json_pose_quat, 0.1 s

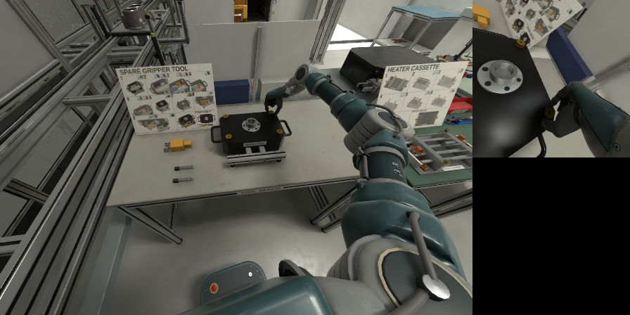R 689 -373 954, 0 2 -100, 86 51 1, 14, tips 15 25 124, 16 65 126, 6 44 73, -10 41 65, -21 40 59. Base. Head -17 52. Camera 126 -27 1422, 59 -18 -79, -29 -96 0
{"arm": {"position": [0.689, -0.373, 0.954], "rotation": [0.007, -0.492, -0.870, -0.008], "gripper": 0.014, "thumb": [0.015, 0.025, 0.124], "index": [0.016, 0.065, 0.126], "middle": [0.006, 0.044, 0.073], "ring": [-0.010, 0.041, 0.065], "little": [-0.021, 0.040, 0.059]}, "base": [0.000, 0.000, 0.000], "head": [-0.295, 0.908]}

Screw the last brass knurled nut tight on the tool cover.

{"arm": {"rotation": [0.007, -0.493, -0.870, -0.007], "gripper": 0.019, "thumb": [0.010, 0.022, 0.124], "index": [0.021, 0.068, 0.126]}, "base": [0.000, 0.000, 0.001]}
